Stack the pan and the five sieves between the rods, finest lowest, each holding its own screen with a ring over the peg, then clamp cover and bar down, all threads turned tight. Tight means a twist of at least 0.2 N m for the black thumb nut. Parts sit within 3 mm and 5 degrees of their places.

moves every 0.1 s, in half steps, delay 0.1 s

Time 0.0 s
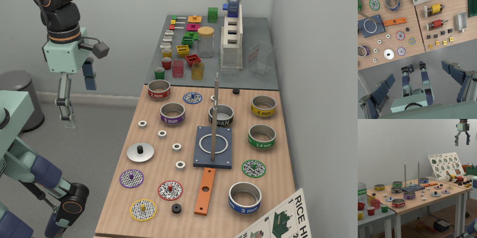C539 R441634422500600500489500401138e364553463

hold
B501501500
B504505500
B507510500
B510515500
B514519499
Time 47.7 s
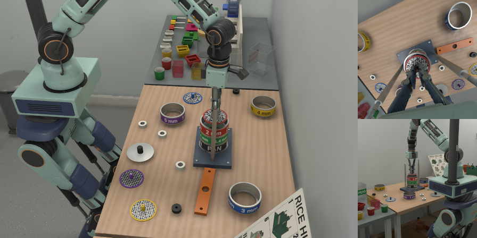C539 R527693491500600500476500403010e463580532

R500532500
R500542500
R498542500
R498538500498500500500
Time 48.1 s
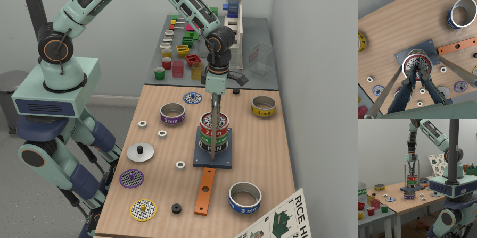C539 R527700491499600500476500403010e465583532

R500526500498500500513
R500514500
hold
hold
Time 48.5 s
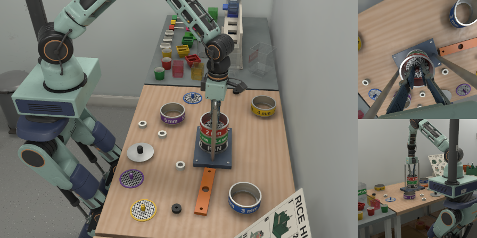C539 R527705491499600499476499403024e467585532

hold
hold
R500476500e493494507
R500452500e483482507
R494428501e471466506
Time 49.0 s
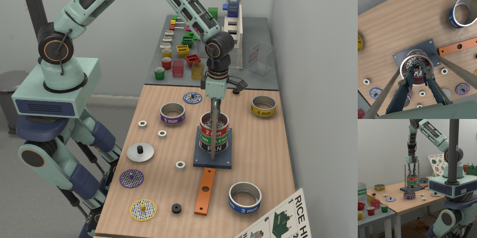C539 R527701491499600500476499403024e466585532

R482420501e461458504
R469436503
R457462503
R456490497
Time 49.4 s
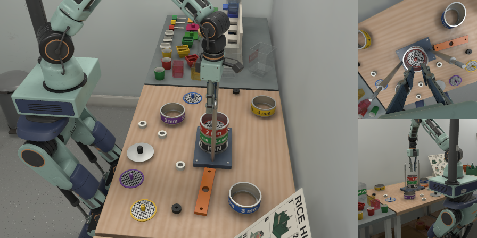C539 R522687492500600500476500403024e458576533

R458510485500502502500
R455534467502508502500
R449552450500510500500
R447562439500512500500
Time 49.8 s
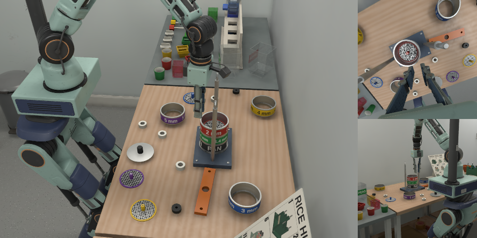C539 R512691487499600500472500404024e454572532

R453564440500514500523
R456572443500514500500e533526467
R461574450500512500500e535530467
R468576461498512500500e536534465
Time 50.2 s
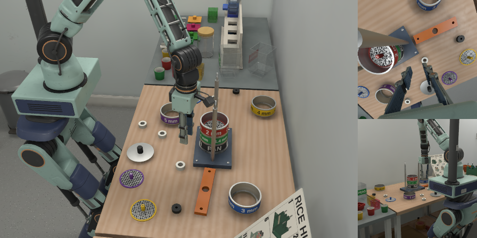C539 R502706474499600500463500407042e459576524

R478574470498512500500e535534469
R488560486500508500500e528530476
R495544493500506500500e521524485
R498522498
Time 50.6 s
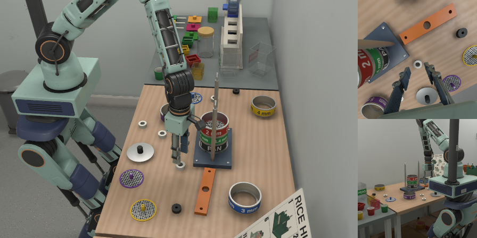C539 R497721468499600500456500410047e467583517

hold
hold
hold
R500518500
R500534500500500498500
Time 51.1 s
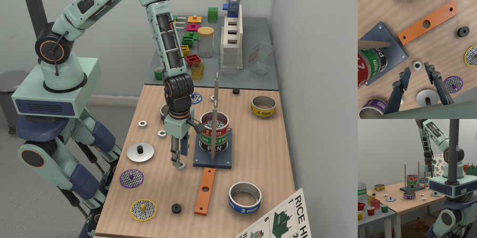C539 R497723468499600500456499410047e468585516

R500536500
R498530500
R500518500
hold
